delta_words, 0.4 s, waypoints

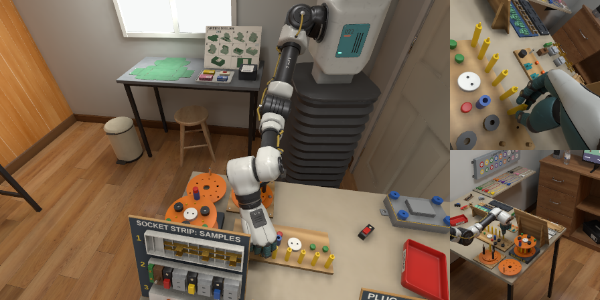R 80 615 310, 0 100 0, 35 0 -94, 8, tips 15 35 124, 24 59 125, 6 56 126, -10 40 66, -21 39 59. Base. Camera 685, -2 65 76, 100 4 0

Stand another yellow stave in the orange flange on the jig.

R close 8t501502499i500494500m500497499r500500499l500500499 B500500500
